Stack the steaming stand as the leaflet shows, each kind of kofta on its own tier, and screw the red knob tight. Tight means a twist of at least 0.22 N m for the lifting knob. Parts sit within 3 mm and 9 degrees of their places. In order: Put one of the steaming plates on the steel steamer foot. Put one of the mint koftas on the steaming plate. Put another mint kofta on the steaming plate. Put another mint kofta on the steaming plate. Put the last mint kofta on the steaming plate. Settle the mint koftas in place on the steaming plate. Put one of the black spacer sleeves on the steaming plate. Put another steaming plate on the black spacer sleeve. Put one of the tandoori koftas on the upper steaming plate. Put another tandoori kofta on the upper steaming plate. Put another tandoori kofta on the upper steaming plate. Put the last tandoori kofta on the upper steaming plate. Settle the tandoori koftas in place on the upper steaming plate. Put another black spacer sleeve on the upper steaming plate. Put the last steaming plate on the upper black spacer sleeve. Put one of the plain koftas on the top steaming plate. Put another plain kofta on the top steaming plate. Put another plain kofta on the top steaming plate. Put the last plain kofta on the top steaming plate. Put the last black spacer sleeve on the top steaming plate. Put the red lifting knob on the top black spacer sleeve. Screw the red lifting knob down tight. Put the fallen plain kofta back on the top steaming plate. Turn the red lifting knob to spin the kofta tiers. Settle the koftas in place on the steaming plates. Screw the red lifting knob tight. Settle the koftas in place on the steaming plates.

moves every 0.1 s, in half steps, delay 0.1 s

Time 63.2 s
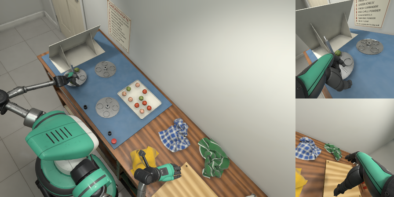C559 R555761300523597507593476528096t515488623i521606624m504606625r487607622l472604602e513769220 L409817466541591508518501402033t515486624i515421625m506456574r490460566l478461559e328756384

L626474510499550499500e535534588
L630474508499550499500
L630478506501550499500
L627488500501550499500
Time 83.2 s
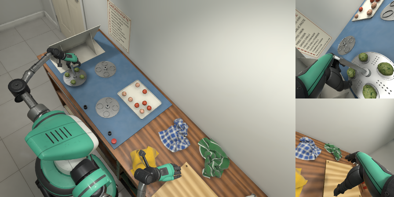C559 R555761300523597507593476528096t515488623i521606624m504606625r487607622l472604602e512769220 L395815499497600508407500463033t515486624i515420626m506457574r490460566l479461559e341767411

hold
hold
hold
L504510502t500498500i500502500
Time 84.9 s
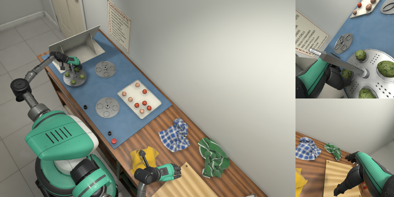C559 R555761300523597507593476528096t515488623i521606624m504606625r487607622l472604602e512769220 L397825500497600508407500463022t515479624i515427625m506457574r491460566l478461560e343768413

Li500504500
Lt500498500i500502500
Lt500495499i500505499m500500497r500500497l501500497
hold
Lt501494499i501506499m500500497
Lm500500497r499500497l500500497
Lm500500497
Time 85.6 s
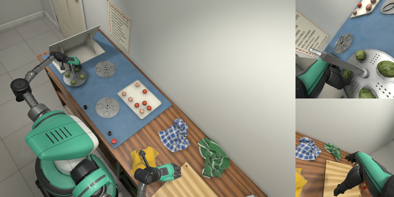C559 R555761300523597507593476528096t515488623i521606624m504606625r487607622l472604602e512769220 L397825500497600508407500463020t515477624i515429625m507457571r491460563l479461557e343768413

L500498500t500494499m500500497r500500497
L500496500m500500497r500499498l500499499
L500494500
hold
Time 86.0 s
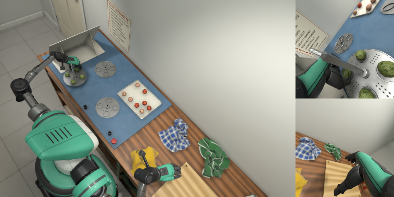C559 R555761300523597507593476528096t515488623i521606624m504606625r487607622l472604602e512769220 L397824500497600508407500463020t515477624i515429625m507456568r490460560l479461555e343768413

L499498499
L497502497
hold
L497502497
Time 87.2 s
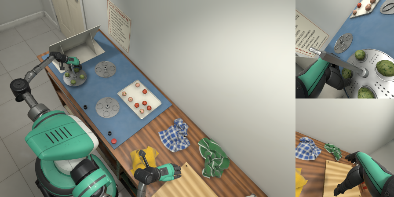C559 R555761300523597507593476528096t515488623i521606624m504606625r487607622l472604602e512769220 L396825499497600508407500463024t515480624i515426625m507456566r490459560l478460555e342768412

Lm500500505l501501503
Lm500500506l501501504
Li500499500m500500505r500500502
Lr500500502
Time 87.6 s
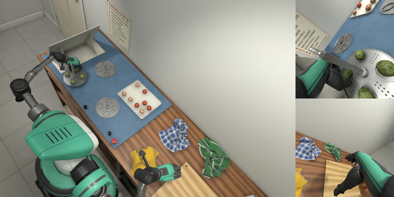C559 R555761300523597507593476528096t515488623i521606624m504606625r487607622l472604602e512769220 L396825499497600508407500463028t515483624i515424625m507457572r490459562l479461558e343768412

Lr500500502l500500501
Lr500500502
Lr500500502
hold
L500488500
L499468501499498499500
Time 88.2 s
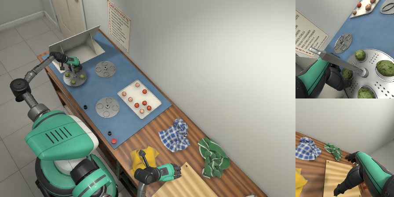C559 R555761300523597507593476528096t515488623i521606624m504606625r487607622l472604602e512769220 L396825499497600508407500463028t515483624i515423625m507457574r490460566l478461559e343768412

L500436506499490499500
L498404513499478499500e500500500
L500386514497466500500e501500499
L498386513496456498500e506500506
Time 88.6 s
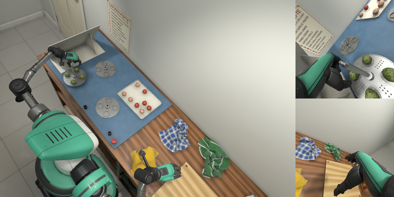C559 R555761300523597507593476528096t515488623i521606624m504606625r487607622l472604602e512769220 L396810501497600507412501453028t515483624i515423625m507457574r490460566l478461559e342767412

L497398506494450497500t500503500i500497500
L494406497494448494500
L492418480493448493500t500503500
L489426463492448491500
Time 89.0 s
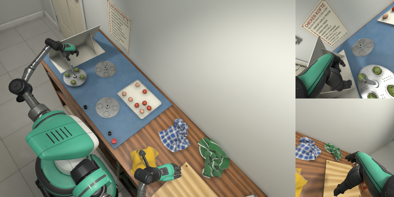C559 R555761301523597507593476528096t515488623i521606624m504606625r487607622l472604602e513769220 L396790502498600503433501426032t515485624i515420625m507457574r490460566l478461559e343767413

L488438447493450490500
L486448436492450489500
L486464428492450486500
L486478425492450483500
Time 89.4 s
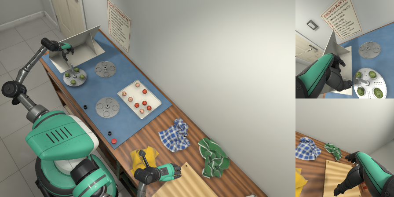C559 R555761300523597507593476528096t515488623i521606624m504606625r487607622l472604602e513769220 L394778491505600499463501407033t515486624i515420625m507457574r490460566l478461559e338763406

L485496429493452481500
L486510436495452480500e466492433
L488526445496452479500
L492540455498452480500
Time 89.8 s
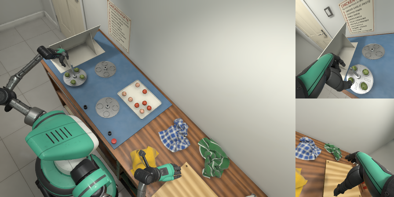C559 R555761300523597507593476528096t515488623i521606624m504606625r487607622l472604602e513769220 L391777477519598500496501400033t515486624i515420625m507457574r490460566l478461559e330759392

L495554463500452480500
L501566469502452482500
L505578476503450483500
L510592485505450485500e499496490
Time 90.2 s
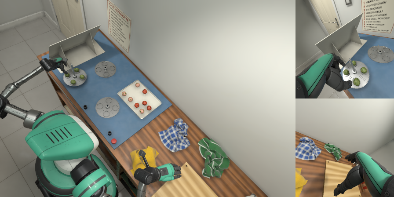C559 R555761300523597507593476528096t515488623i521606624m504606625r487607622l472604602e513769220 L391789470530595510529501404033t515486624i515420625m507457574r490460566l478461559e326758380

L514600492505452487500e504500513
L518602499505454487500
L518590502503462492500
L514568503503472494500
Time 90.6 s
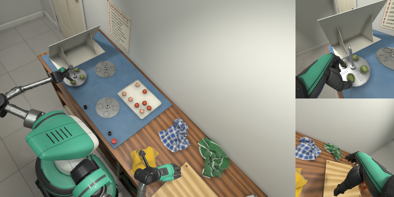C559 R555761300523597507593476528096t515488623i521606624m504606625r487607622l472604602e513769220 L394808469533591524559500419033t515486624i515420625m507457574r490460566l478461559e326758381

L508540500503484497500
L503518500501492499500
hold
hold
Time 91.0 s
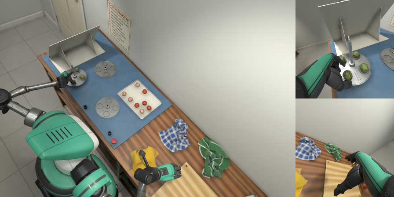C559 R555761300523597507593476528096t515488623i521606624m504606625r487607622l472604602e513769220 L396816469532590529566500425033t515486624i515420625m507457574r490460566l478461559e328758387

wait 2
L498516504t500498500i500501500
L497532508t501493500i501506500m500500499r500500499l501500499
L497542508t500497500i500502500m499500500r500500501l501500500
L498538504t500497500i500503500r499500500
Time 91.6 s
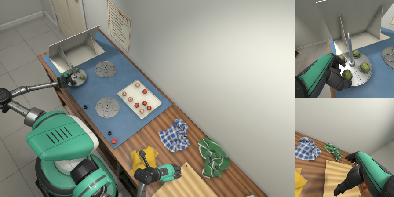C559 R555761300523597507593476528096t515488623i521606624m504606625r487607622l472604602e513769220 L395820470532591528567500425028t515483625i516423625m507457574r490460565l479461559e329758388

L500524500t500501500i500499500m500500501r500500501l500500501
L500508500
hold
Lt500497500i500503500
Lt500495500i499505500
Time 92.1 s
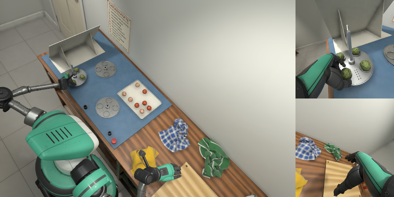C559 R555761300523597507593476528096t515488623i521606624m504606625r487607622l472604602e513769220 L395824471532590528566500425028t515483625i516423625m506457574r490460566l479461560e329759390

Lt500495500
Lt500495500i500505500
Lt500496500i500505500
Lt500495500i500505500
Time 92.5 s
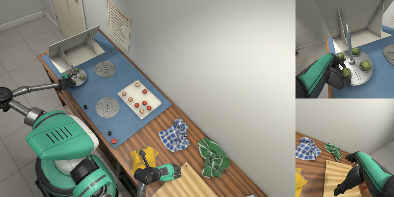C559 R555761300523597507593476528096t515488623i521606624m504606625r487607622l472604602e513769220 L395824471532590528566500425021t515478625i515428625m506457574r490460566l479461560e329759390

Lt500497499i500503499
Lt500495499i501506499m500500497r500500497l500500498
hold
Lt500493499i501507499m500500497r500500497l501500497
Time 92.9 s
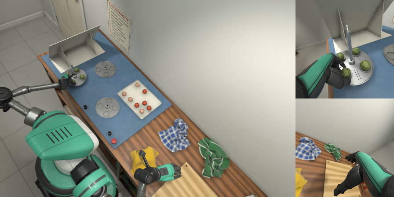C559 R555761300523597507593476528096t515488623i521606624m504606625r487607622l472604602e513769220 L395824471532590528566500425019t515477625i515429625m506457574r490460566l479461559e329759390

Lm500500497r500500497
L500498500m500500497r500500497l501499497
hold
L500496500t501493499m500500497r500499498
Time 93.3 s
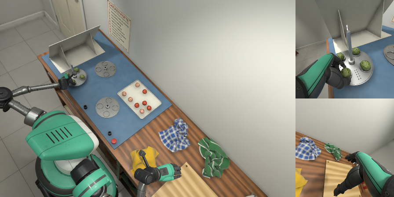C559 R555761300523597507593476528096t515488623i521606624m504606625r487607622l472604602e513769220 L395824471532590528566500425019t515477625i515430626m507457569r490460561l479460556e329759390

Ll500499498
L497496500
L496498501
L496500504
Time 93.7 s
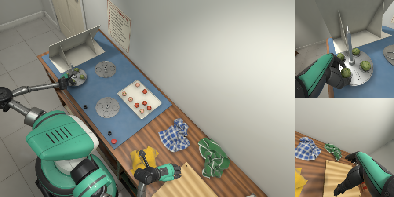C559 R555761300523597507593476528096t515488623i521606624m504606625r487607622l472604602e513769220 L395824471532591528566500425018t515476625i515430626m507457567r491459560l479459553e329758390

L496502504
hold
L497502500t500495499i500505499r500500499
Lt500498500i500502500r500500499
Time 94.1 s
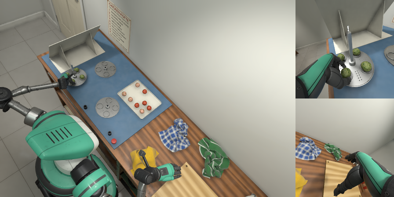C559 R555761300523597507593476528096t515488623i521606624m504606625r487607622l472604602e513769220 L394824471532590528566500425018t515476625i515430626m507457567r490459560l479459553e329758390

Lt500501500i500499500r500500501
L500500500t500501500i500499500r500500501
Lt500502500i500498500
Lt500503500i500498500
Lt500506500i500495500m500500501r500500501l500500501
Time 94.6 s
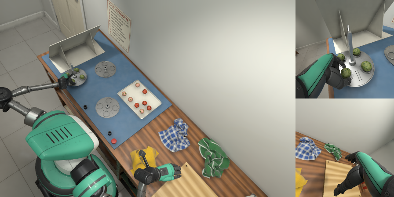C559 R555761300523597507593476528096t515488623i521606624m504606625r487607622l472604602e513769220 L394824471532590528566500425022t515478625i515427626m507457567r491459560l479459553e329758390

Lm500500504r500500502l500501502
Lt500503500m500500506r500502503
Lm500500505r500502503
Lm500500504r500501503l500500502
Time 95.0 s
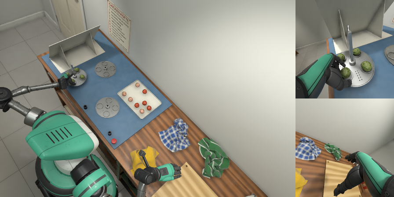C559 R555761300523597507593476528096t515488623i521606624m504606625r487607622l472604602e513769220 L394824471532590528566500425029t515484625i515423626m507457571r491460562l479460555e329758390

hold
Ll500500502
Lr499499501l500500502
Lr499499501
Ll500500502
L499500501r500500501
L496500504l500501501
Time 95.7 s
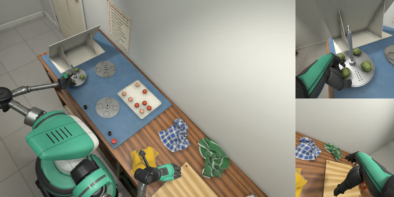C559 R555761300523597507593476528096t515488623i521606624m504606625r487607622l472604602e513769220 L394824471532590528566500425029t515484625i515423626m507457574r490460566l478460559e329758390

L493500504t500494500i500506500
hold
Lt500494500i500506500
Lt500495500i500506500
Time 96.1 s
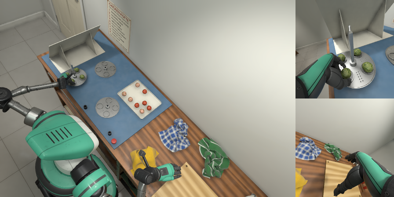C559 R555761300523597507593476528096t515488623i521606624m504606625r487607622l472604602e513769220 L393824472532590528567500425022t515479625i515428626m507457574r490460566l478461560e329758389

Lt500500499i500506500
Lt500498499i500503499
Lt501493498i501506498m500500498r500500498l501500499
Lt501491499m500500497r500500497l501500497
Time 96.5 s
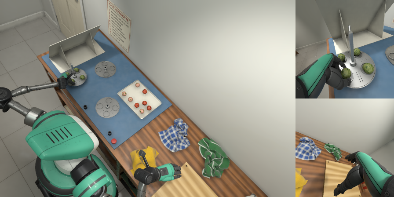C559 R555761300523597507593476528096t515488623i521606624m504606625r487607622l472604602e513769220 L393824472532590528566500425020t515479624i515431626m507457574r490460566l478461559e329758389

Lm500500497
L500498500t500493499m500500497r500500497l501500497
Lt500494499m500500497r500500497
L500496500m500500497l500499498
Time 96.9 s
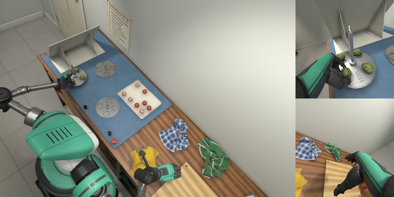C559 R555761300523597507593476528096t515488623i521606624m504606625r487607622l472604602e513769220 L393824472532591528566500425019t515477624i515430625m507457570r490460563l479461556e329758389

hold
L500496500m500499498r500499498l500499499
L501496499
L503496497
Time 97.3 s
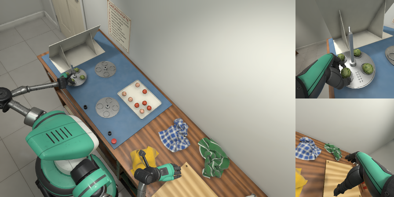C559 R555761300523597507593476528096t515488623i521606624m504606625r487607622l472604602e513769220 L393824472532590528566500425019t515477624i515430625m507456567r490460560l479460554e329758389

L504500499
L504502499
L503504497
hold
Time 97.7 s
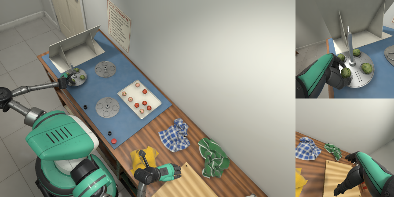C559 R555761300523597507593476528096t515488623i521606624m504606625r487607622l472604602e513769220 L394824472532590528566500425019t515477624i515430625m507456567r490459560l479460554e329758390

L500502500t500497500i500503500
Lt500499500i500501500
Lt500501500i500499500
Lt500502500i500498500
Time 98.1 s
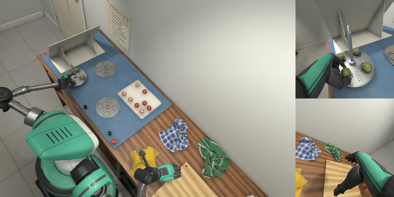C559 R555761300523597507593476528096t515488623i521606624m504606625r487607622l472604602e513769220 L394824471532591528566500425020t515478625i515429626m507456567r490459560l479460554e329758390

Lt500502500i500498500
Lt500503500i500497500
Lt500504500i500496500m500501503r500500502l500500502
Lm500501505r500501503
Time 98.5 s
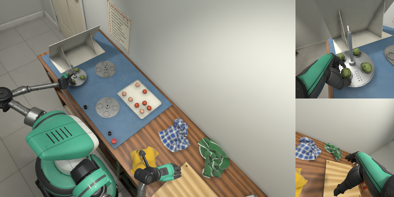C559 R555761300523597507593476528096t515488623i521606624m504606625r487607622l472604602e513769220 L394824471532590528566500425024t515480625i515426626m507456567r490459560l479460554e329758390

Li500498500m500500505
Lm500500504r500501503l500500502
hold
Lm500500502r500500502l500500502
hold
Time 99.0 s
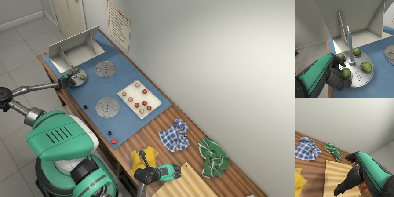C559 R555761300523597507593476528096t515488623i521606624m504606625r487607622l472604602e513769220 L394824471532590528566500425028t515483625i515424626m507457573r490461564l478460558e329758390

Lr500499501
Lr500499501l500501501
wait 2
L499500501l501500501
hold
L499500501
hold
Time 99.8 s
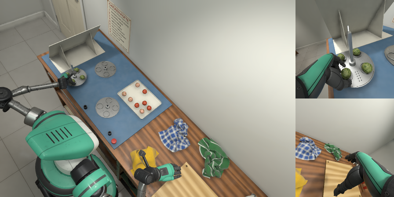C559 R555761300523597507593476528096t515488623i521606624m504606625r487607622l472604602e513769220 L394824472532590528566500425028t515483625i515424626m507456574r490460566l479461560e329758390

Lt500494500i500506500
hold
Li500506500
Lt500495500i500506500
Lt500499500i500502500
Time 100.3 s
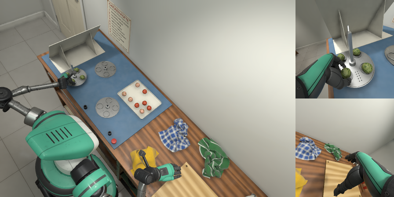C559 R555761300523597507593476528096t515488623i521606624m504606625r487607622l472604602e513769220 L394824472532590528566500425020t515478625i515429626m507456574r490460566l479461560e329758390

Lt500496499i500504499m500500499r500500499l500500499
Lm500500497r500500497l500500497
Lt500494499i500506499
Li501506499m500500497r500500497
Ll500500499
Ll500500499
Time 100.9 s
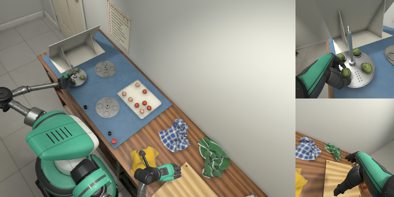C559 R555761300523597507593476528096t515488623i521606624m504606625r487607622l472604602e513769220 L394824472532590528566500425019t515477625i515430626m507456571r490460563l479461557e329758390

hold
L500498500
hold
L500496500
L500494500
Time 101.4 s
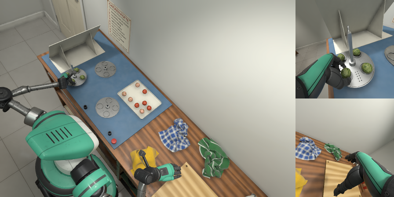C559 R555761300523597507593476528096t515488623i521606624m504606625r487607622l472604602e513769220 L394824472532590528566500425019t515477625i515430626m507456570r490460562l479460556e329758390

L501496499
L503498497
L502500496
L502500496
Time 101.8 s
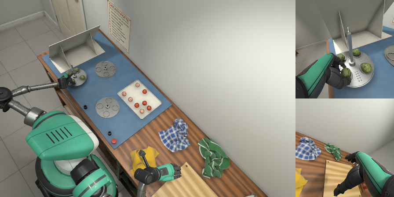C559 R555761300523597507593476528096t515488623i521606624m504606625r487607622l472604602e513769220 L394823471532590528566500425019t515477625i515430626m507456570r490460562l479460556e329758390

L500502497
L501502499
L500502500
L500502500
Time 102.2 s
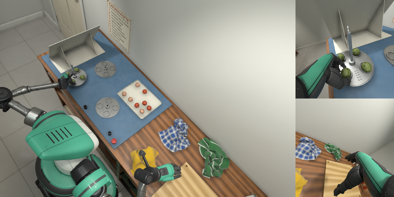C559 R555761300523597507593476528096t515488623i521606624m504606625r487607622l472604602e513769220 L394824471532590528566500425019t515477625i515430626m507456570r490460562l479460556e329758390

hold
L500502500
hold
Lt501496499i500504499m500500499
Lt500499500i500501500m500500499
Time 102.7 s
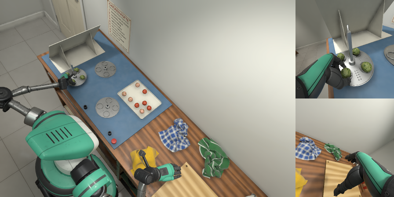C559 R555761300523597507593476528096t515488623i521606624m504606625r487607622l472604602e513769220 L394824471532590528566500425019t515477625i515430625m507456570r490460562l479460556e329758390

Lt500501500i500499500m500500501
Lt500501500i500499500m500500501
Lt500502500i500498500
Lt500503500i500497500
Lt500505500i500494500r500500501l500500501
Lm500500502r500500502l500500502
Li500497500m500500503
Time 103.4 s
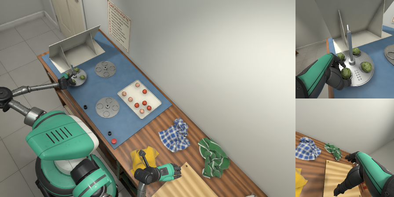C559 R555761300523597507593476528096t515488623i521606624m504606625r487607622l472604602e513769220 L394825471532591528566500425027t515482625i515425626m507456570r490460562l479460557e329758390

Lt500501500r500500502l500500502
Lm499500502r500500502
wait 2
L500478500
L501458499499502501500l501500501e496502490
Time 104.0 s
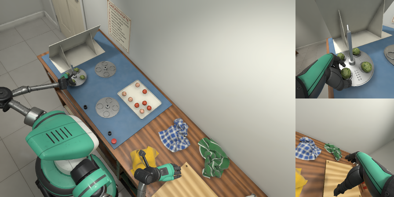C559 R555761300523597507593476528096t515488623i521606624m504606625r487607622l472604602e513769220 L394824471532590528566500425029t515484625i515423626m506456574r490460565l478461559e329758390

L506452494497506503500e495502489
L513464490496512504500
L524482491493518510500
L537496492488524517500t500502500i500498500
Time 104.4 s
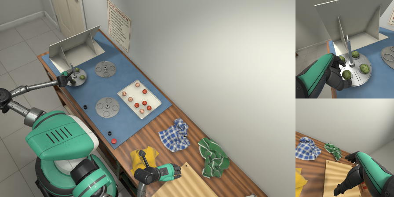C559 R555761300523597507593476528096t515488623i521606624m504606625r487607622l472604602e513769220 L396817470531591526564500423029t515484625i515423626m506456574r491460566l479461560e328758388

L548494498484528527500t500503500i500497500
L554480507479530534500
L552476517479530536500
L546480525482532536500
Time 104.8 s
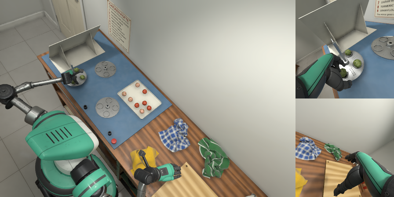C559 R555761300523597507593476528096t515488623i521606624m504606625r487607622l472604602e513769220 L404815469519598511549501413033t515486625i515420626m506456574r491460566l479461560e333760398

L537490533486532538500
L530496540488532539500
L520508544491530537500
L509514544494528531500
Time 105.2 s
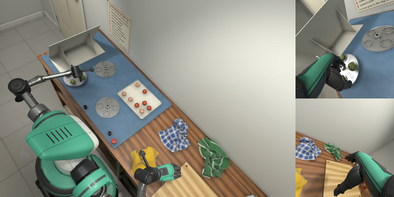C559 R555761300523597507593476528096t515488623i521606624m504606625r487607622l472604602e513769220 L411812475493600498528500404033t515487625i515420626m506456574r491460566l479461560e344766413

L498516535498522524500
L491512525500514517500
L493508513500506508500
L497504506500502503500
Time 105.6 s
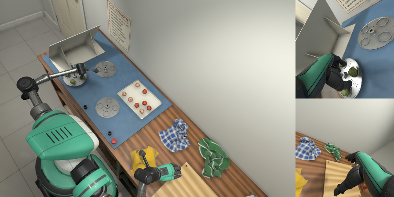C559 R555761301523597507593476528096t515488623i521606624m504606625r487607622l472604602e513769220 L411815482475597497513500401033t515487625i515420626m506456574r491460566l479461560e349771419

L500500500
hold
hold
hold
